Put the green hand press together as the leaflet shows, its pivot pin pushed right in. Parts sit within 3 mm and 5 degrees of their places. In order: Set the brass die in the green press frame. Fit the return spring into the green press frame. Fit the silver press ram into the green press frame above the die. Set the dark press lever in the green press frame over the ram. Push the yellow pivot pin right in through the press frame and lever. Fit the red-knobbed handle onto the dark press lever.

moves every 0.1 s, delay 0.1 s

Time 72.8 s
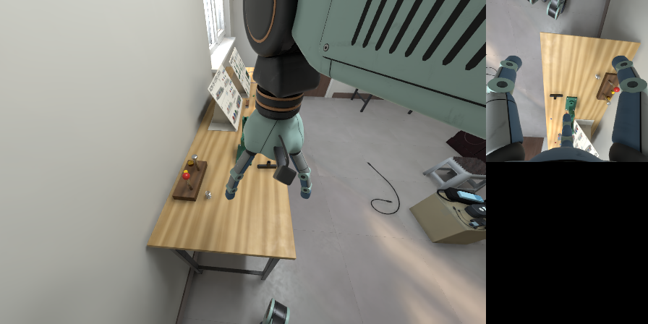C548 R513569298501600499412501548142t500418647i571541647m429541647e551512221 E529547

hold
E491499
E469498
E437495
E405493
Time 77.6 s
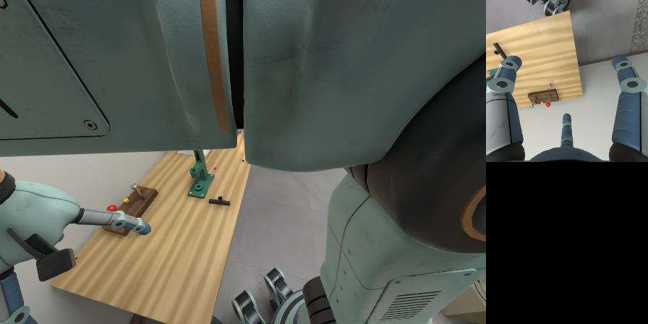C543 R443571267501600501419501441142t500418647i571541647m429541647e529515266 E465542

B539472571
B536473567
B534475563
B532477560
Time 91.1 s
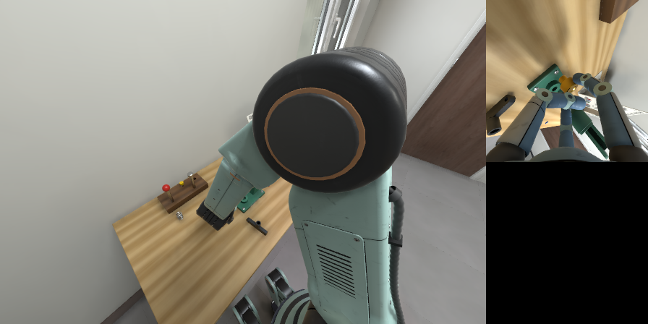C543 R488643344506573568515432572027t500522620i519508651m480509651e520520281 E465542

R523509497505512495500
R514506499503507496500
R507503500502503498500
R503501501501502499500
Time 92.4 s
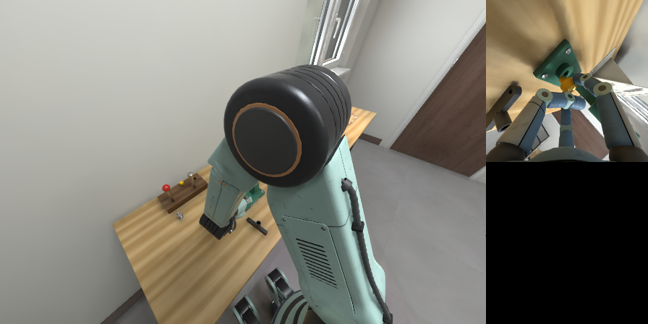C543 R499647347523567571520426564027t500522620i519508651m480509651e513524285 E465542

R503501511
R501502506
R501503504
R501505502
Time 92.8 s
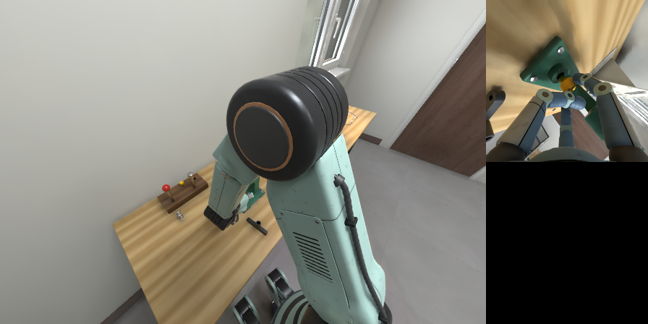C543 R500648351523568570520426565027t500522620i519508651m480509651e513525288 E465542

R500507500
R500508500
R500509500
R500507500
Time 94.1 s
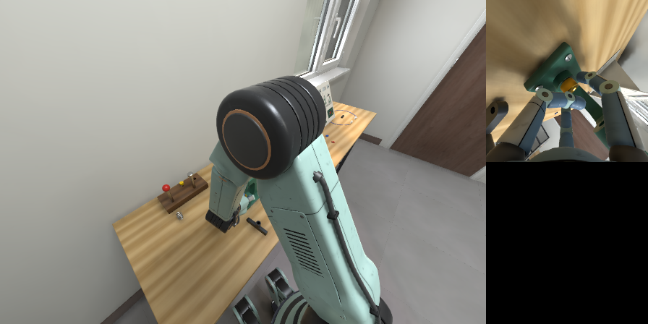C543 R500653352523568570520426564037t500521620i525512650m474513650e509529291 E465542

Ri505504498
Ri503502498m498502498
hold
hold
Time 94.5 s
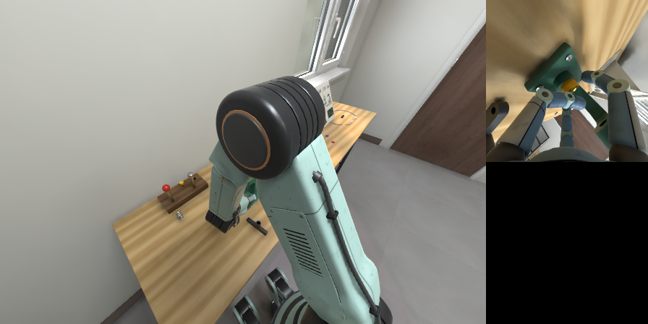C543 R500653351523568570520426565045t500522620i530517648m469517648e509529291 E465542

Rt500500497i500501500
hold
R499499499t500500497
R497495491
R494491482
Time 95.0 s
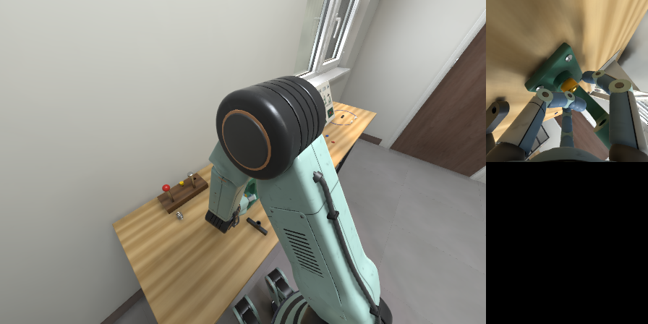C543 R500653351523568570520426565046t500522616i531518647m469518647e509528291 E465542

R493489476t500500501
R492489476t500500502
R493491480t500500502
R495494486t500499503
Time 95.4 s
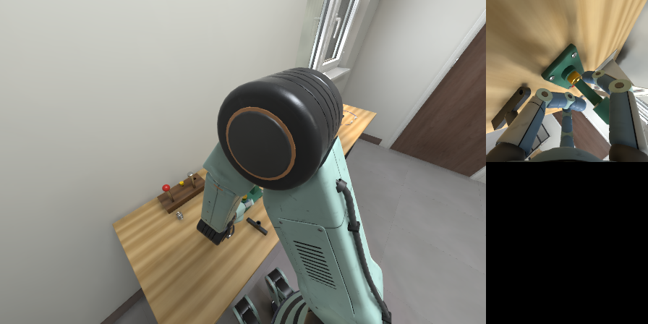C543 R497648340523567570520426564046t500522618i531518647m469518647e511524284 E465542

R498497494
hold
R500500500t500501498
Rt500501497
R499500500499500500500t500486512i492495500m509495500
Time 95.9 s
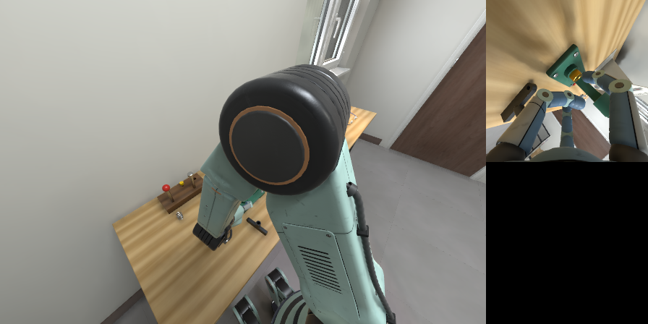C543 R496647338523568570520426564046t500521618i531518647m469518647e512524282 E465542

R494500499499498501500t500456527i495497500m506497500
R487500496499495504500t500457525
R476499492497491507500t500464516
R467498487496488510500t500484505
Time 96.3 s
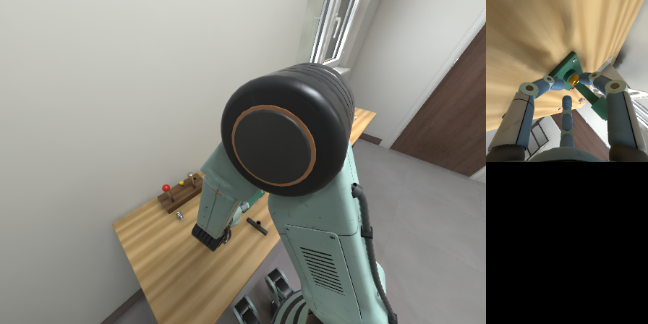C543 R492647337516570570519428567036t500482644i526515647m475515647e512523282 E465542

R461497484495486511500t500491503
R458495482494485511500
R456494481494485511500t500499499
R452493482494485512500
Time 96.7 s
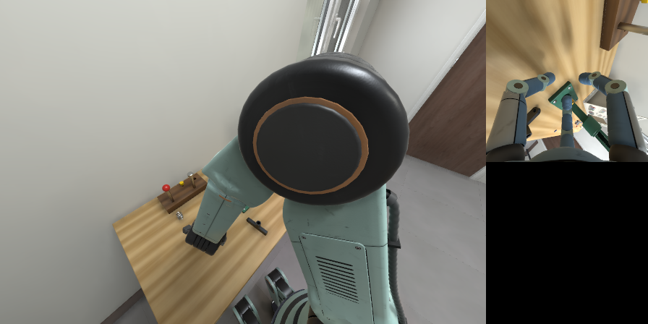C543 R474645329491576565515437576044t500470648i526515647m475515647e516520278 E465542

R451494487493485511500
R451496491492486510500
R453496498490486510500
R457496504489485509500
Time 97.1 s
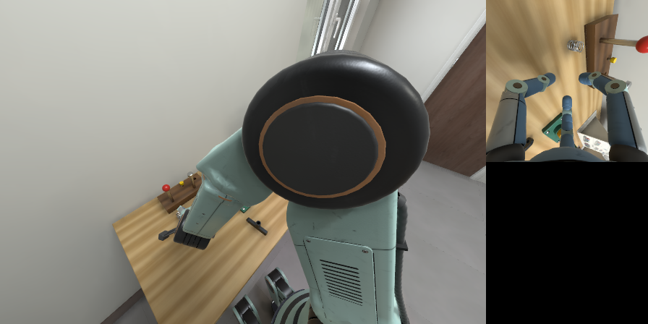C543 R451643323466579552507447585043t500471647i526515647m475515647e517520277 E465542

R465497508488485506500
R472497509488485503500
R476497510488484499500
R482498510489484496500
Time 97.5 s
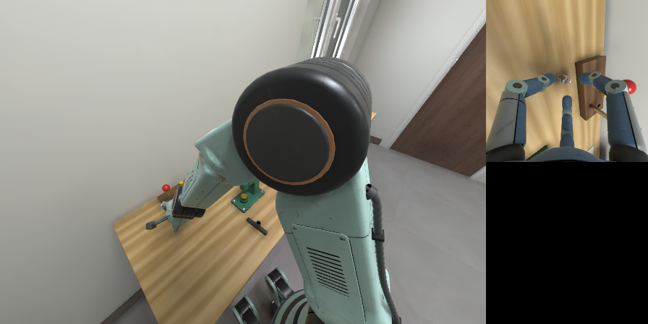C543 R437642325452583527490464593043t500471647i526515647m475515647e515522281 E465542

R486499510491486492500
R489501509493486489500
R493504508495486488500
R495504507496487486500
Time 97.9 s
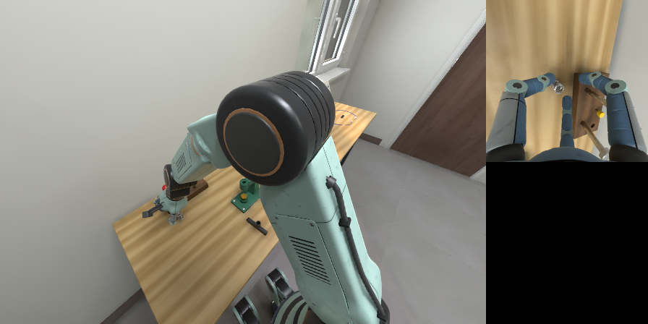C543 R431643329461592506465479591043t500471647i526515647m475515647e510526287 E465542

R497504506498489485500
R500505505499490484500
R503505504500491484500
R505505503501492484500
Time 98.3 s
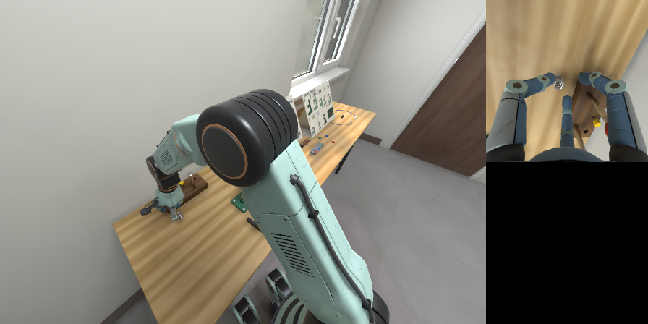C543 R432645331483598499447492584043t500471647i526515647m475515647e503532292 E465542

R506504502501495488500
R506504502501498492500
R504502501501499496500
R501501499500499498500
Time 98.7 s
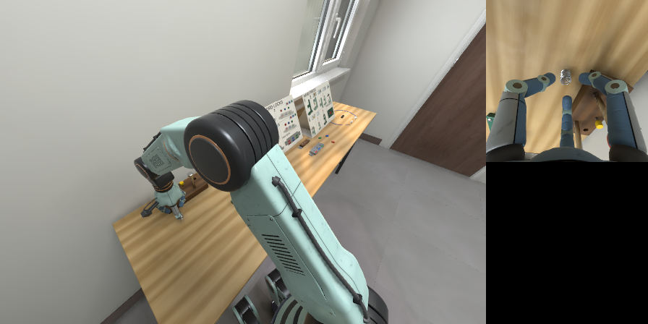C543 R435647332499600500441499581043t500471647i526515647m475515647e497537293 E465542

hold
R500501500
hold
hold
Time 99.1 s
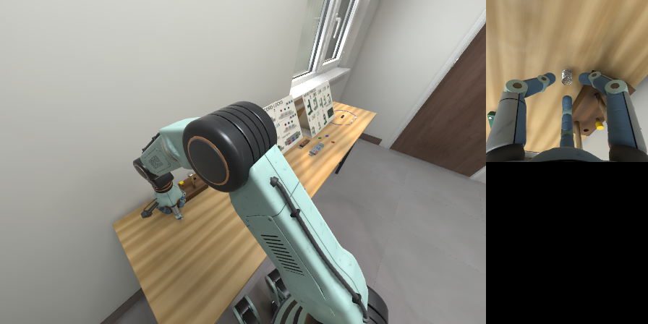C543 R435647332500600500440500580043t500471647i526515647m475515647e497537293 E465542

hold
R501508501
R501517502
R501520502
R500519501
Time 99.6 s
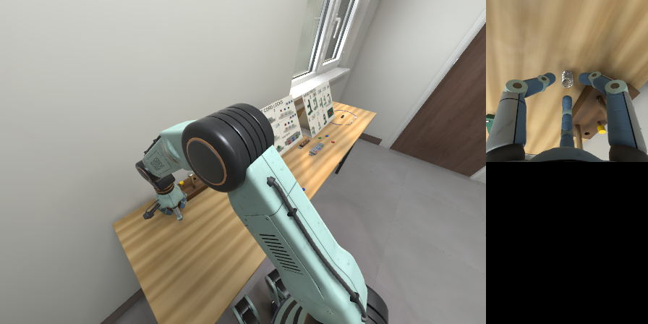C543 R435651333500600500440500580043t500471647i526515647m475515647e496539294 E465542

R500514500
R500507500
hold
hold
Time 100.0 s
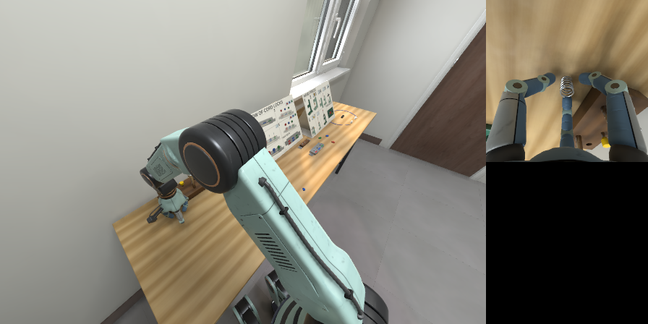C543 R435657333500600500440500580043t500471647i526515647m475515647e494541296 E465542

hold
Rt500513500i489493500m511493500
hold
Rt500514499i489493499m511493499
hold
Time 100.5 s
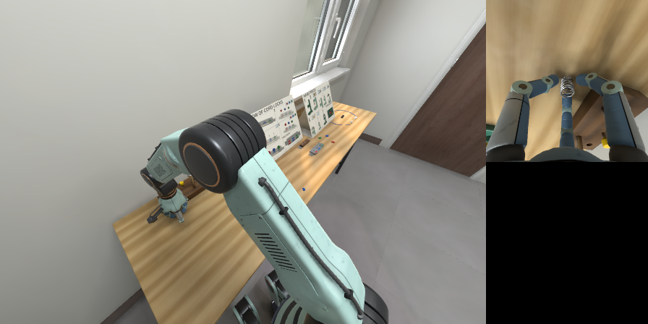C543 R435657333500600500440500580023t500482647i517510647m483510647e494541296 E465542

Rt500503499i495497499m501499499
Rt500504498i494497497m506497497
Rt500508496i490494494m511494494
hold
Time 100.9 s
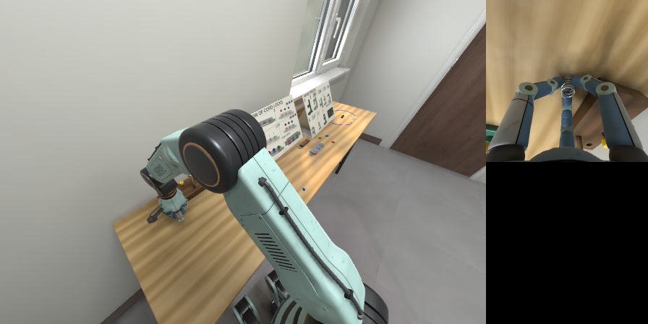C543 R435657333500600500440500580018t500484647i515508647m484509647e494541296 E465542

R500497500i491495495
R500493500m511494495
R500488500
R500483500i491496496
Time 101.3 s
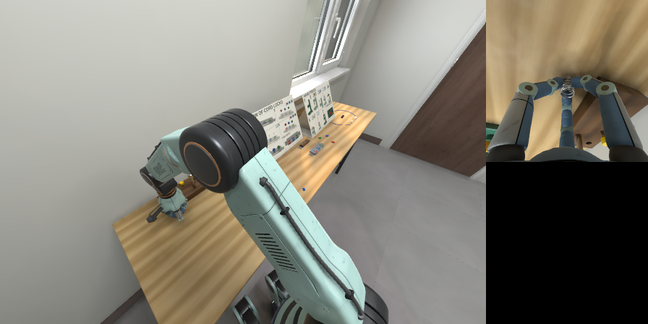C543 R435655333500600500440500580016t500485647i514508646m485508646e494541295 E465542

R500485500
R500492500
R500498500
hold
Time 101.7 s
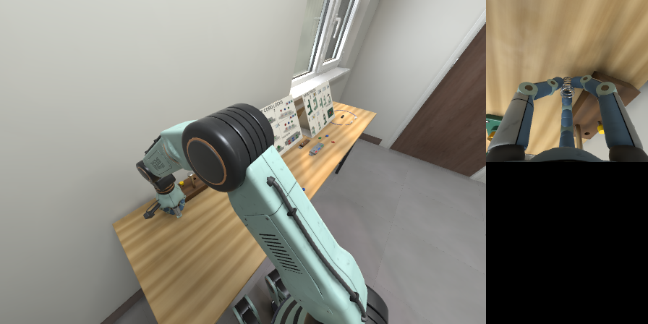C543 R435650333500600500440500580016t500485647i514508646m485508647e496538294 E465542

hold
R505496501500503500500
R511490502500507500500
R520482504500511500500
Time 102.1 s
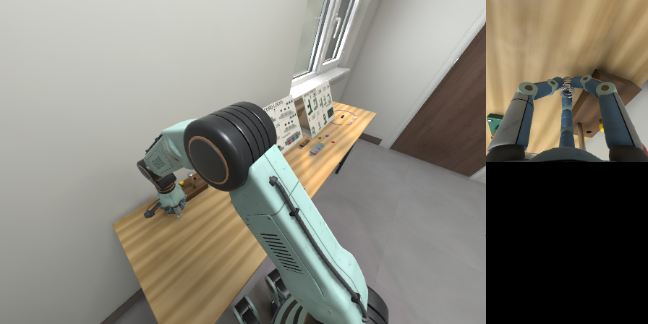C543 R437648333500600500443500582016t500485647i514508646m485508647e497538294 E465542

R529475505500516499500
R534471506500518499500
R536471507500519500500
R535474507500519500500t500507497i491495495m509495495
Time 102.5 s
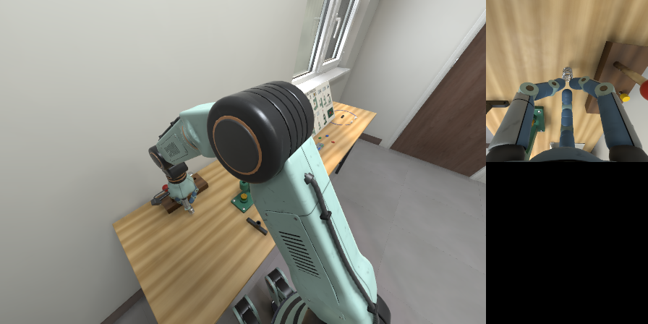C543 R449637336500600500464500593004t500490644i509505644m492505644e506530291 E465542

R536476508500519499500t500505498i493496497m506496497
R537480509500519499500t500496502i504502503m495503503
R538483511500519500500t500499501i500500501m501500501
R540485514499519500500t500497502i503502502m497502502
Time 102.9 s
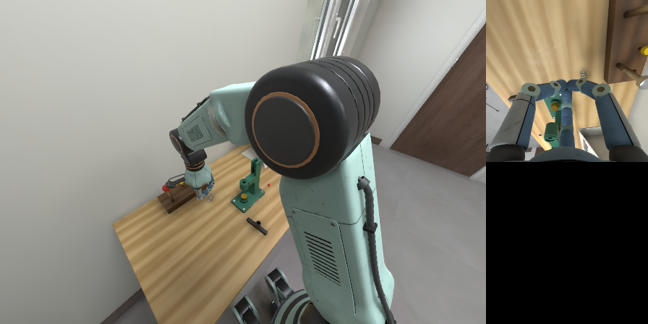C543 R465627340500600501493499600002t500490645i508505644m492504644e518523286 E465542

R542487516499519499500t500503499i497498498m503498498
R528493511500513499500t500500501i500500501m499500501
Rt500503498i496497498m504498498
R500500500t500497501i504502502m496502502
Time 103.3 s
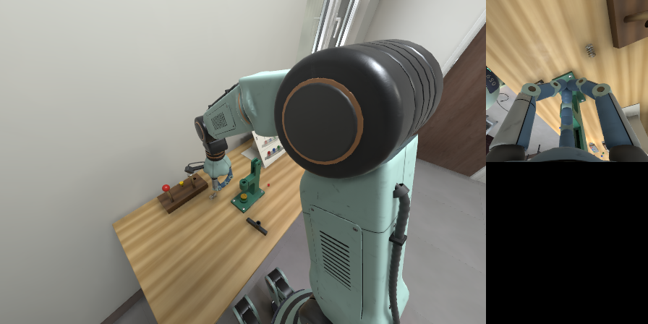C543 R479623345499600500516500599002t500491645i508504644m492504644e525519283 E465542

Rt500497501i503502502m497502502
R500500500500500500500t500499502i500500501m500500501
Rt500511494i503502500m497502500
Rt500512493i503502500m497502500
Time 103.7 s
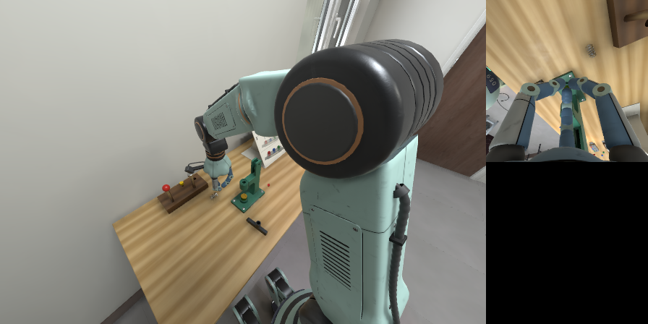C543 R479623345500600500516500599006t500489646i509505646m491505646e525519283 E465542

Rt500512493i503502500m497502500
Rt500511492i503502500m497502500
Rt500511492i503502500m497502500
Rt500510491
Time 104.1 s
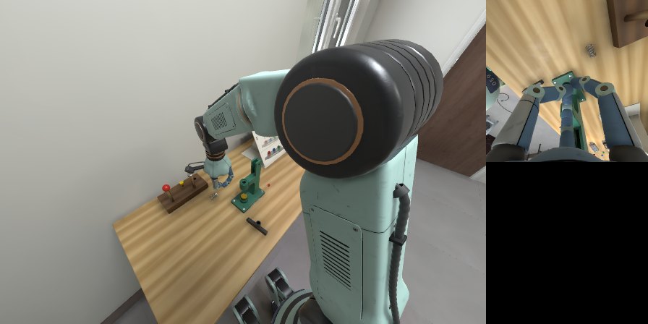C543 R479623345500600500516500599007t500505637i513508646m487508645e525519283 E465542

Rt500509492i503502500m497502500
Rt500508493i503502500m496502500
Rt500508491i504502500m496502500
Rt500504496i504502500m496502500
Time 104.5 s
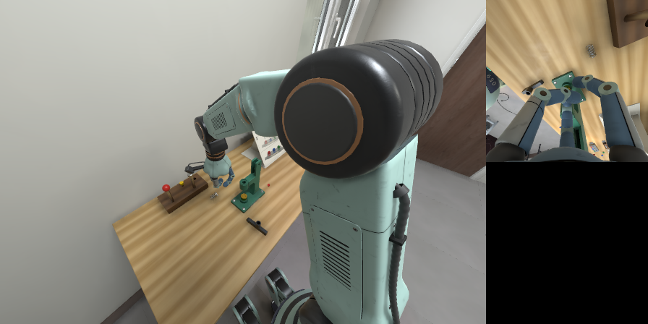C543 R479623345500600500516500599020t500516627i516510646m483510645e525519283 E465542

Rt500501498i504502500m495502500
Rt500499500i505502501m495503501
Ri505503501m495503501
R498503504498502502500t500500499i505503501m495503501
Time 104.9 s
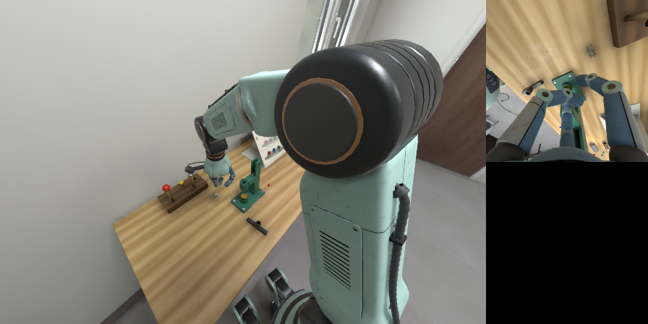C543 R479623345500600500516500599029t500519623i521512646m478513646e525519283 E465542

R495507509494505505500t500501498i504503500
R493511515490508507500t500501498
R492513519488510508500t500501498
R491515520487510509500t500501498i501500500
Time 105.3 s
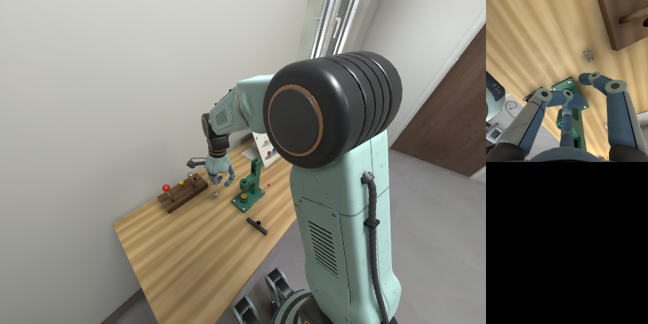C543 R476626349492599489524512596036t500519621i525515646m474515647e523522289 E465542

R492516519487510509500t500501497
R494517518486511508500t500501497
R495518515486510507500t500501498
R496521513485510507500t500501500
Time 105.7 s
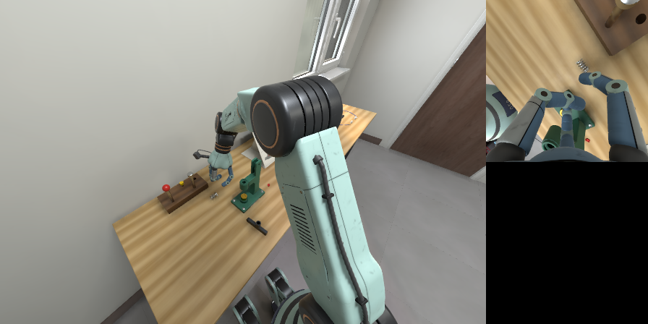C543 R473633357477593471536536586038t500521618i526515646m474515647e519532304 E465542

R498523513485509507500t500500501
R499525513485509507500t500500502
R500526511484509506500
R500525509485508505500t500500499
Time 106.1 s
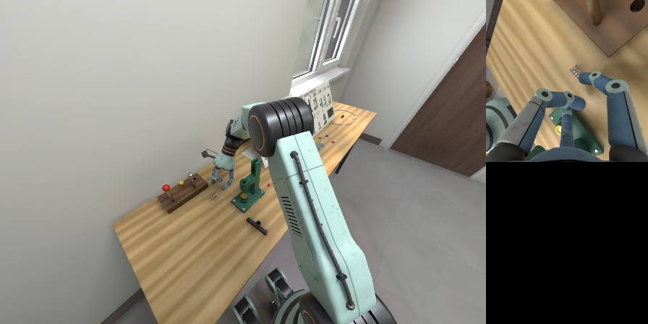C543 R471643362463581455543558570038t500521619i526515646m474515647e518545318 E465542

R499520507488507504500
R499513504492505503500
R500506502496502501500
R500502500t500500501
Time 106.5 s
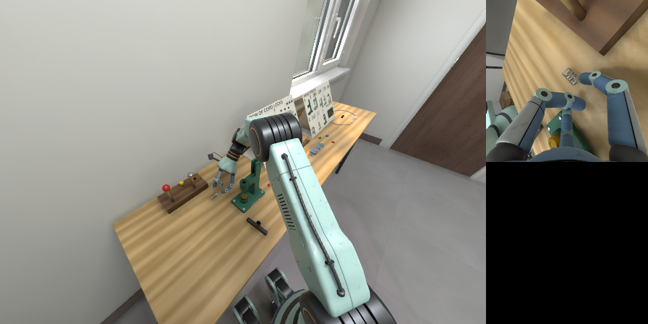C543 R471650364455571446545570555038t500521618i526515646m474515647e519557328 E465542

Rt500500502
hold
Rt500500499
hold
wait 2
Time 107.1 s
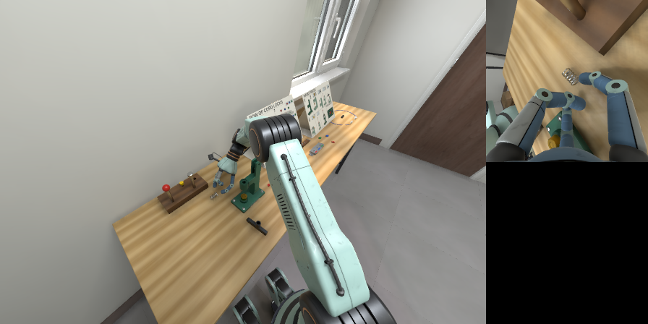C543 R471651364455571445545570555038t500521618i526515646m474515647e519558329 E465542

R496507495t500500501
R492513490500499500500t500500502
R490515488
R491515489t500500498
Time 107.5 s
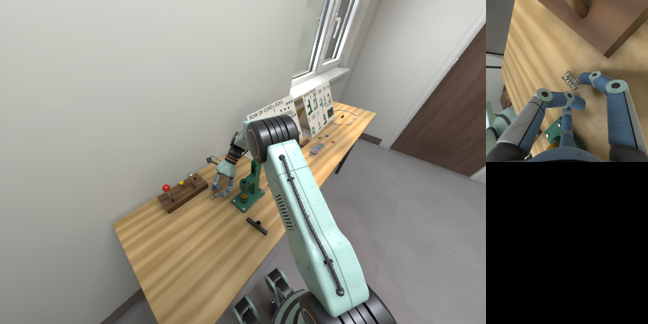C543 R468654361456571445545570555038t500521619i526515646m474515647e517559329 E465542

R494510492t500500498
R497505496
Ri501503501m499503501
Rt500500502i501505502m498506502
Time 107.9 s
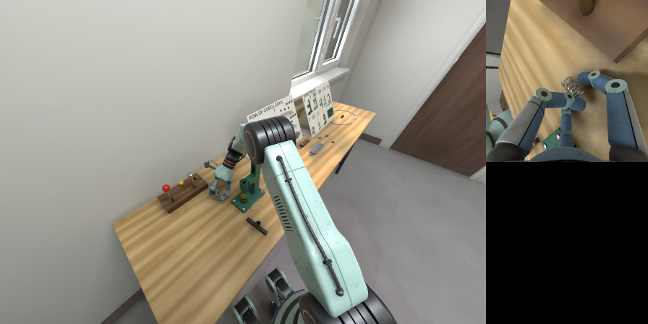C543 R466658359456571445545570555036t500521617i525512646m475512646e515559329 E465542

Ri500507501m498508501
Ri501507502m497509502
Rt500500499i495502501m505502501
Ri495501501
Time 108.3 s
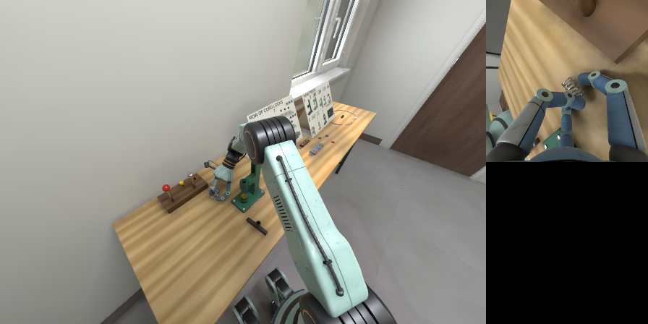C543 R466657359456571445544570555036t500521619i525514646m475513646e515559328 E465542

Ri496501501
Ri499503501m501503501
Rt500500501i501504501m499504501
Rt500500502i502504502m498503502
Ri503503502m497503502
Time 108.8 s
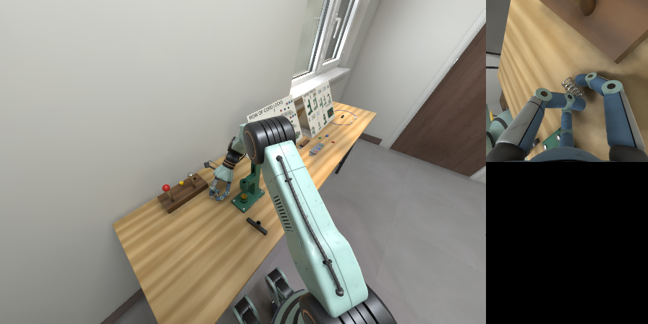C543 R466658359456571445545570555030t500521618i521511646m479511646e515559328 E465542

hold
hold
hold
R499497499
R499491499
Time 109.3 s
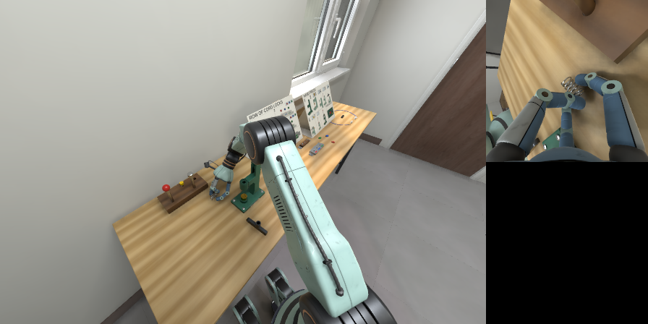C543 R466658359456571445545570555031t500521620i521511647m479511647e515559328 E465542

R500484500i501502501m499502501
R501481500
R501487500t500500499
hold
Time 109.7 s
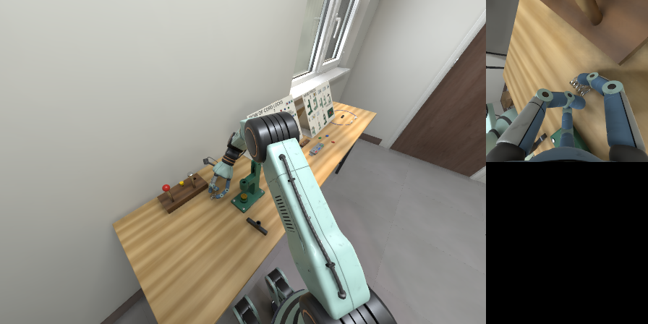C543 R466651358456571445545570555035t500521620i524514648m477514648e516556326 E465542

Rt500500499
hold
R500501500t500500501
R499507501500502501500
R499513502500504501500
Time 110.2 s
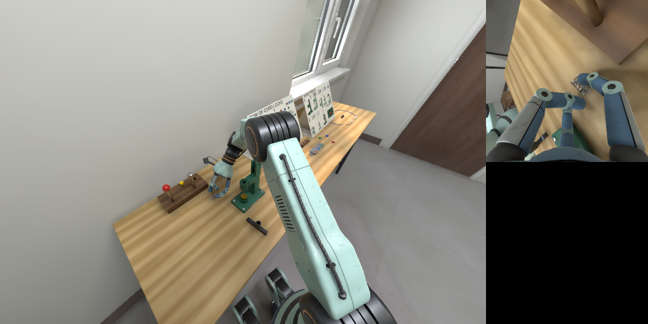C543 R466651358456571445545570555035t500521619i523514648m477514648e516555326 E465542

R499514501500504500500t500500499
R500511500
R500507500500500500500
R500504500t500500501
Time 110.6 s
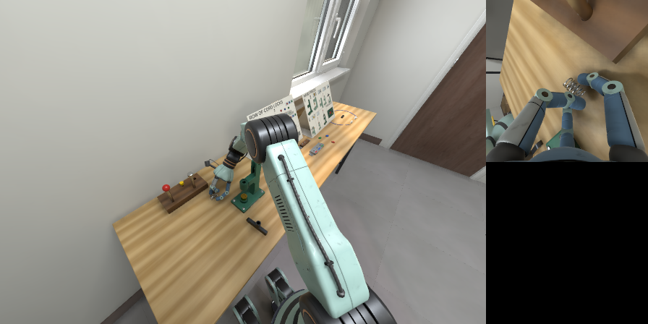C543 R466657359453571447547571553035t500521619i523514648m477514648e516557328 E465542

Ri499500500m501500500
Ri498501500m502501500
hold
Rt500500499i498502501m502502501
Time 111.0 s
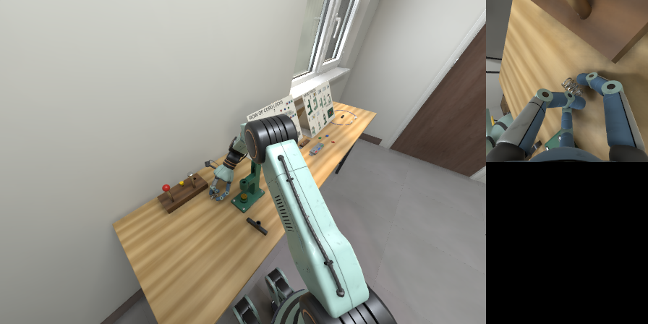C543 R466657359453571447546571553033t500521620i522513648m478513648e516558328 E465542

Ri493495499m507496499
Ri495497501m505497501
hold
Rt500500501i499499501
hold
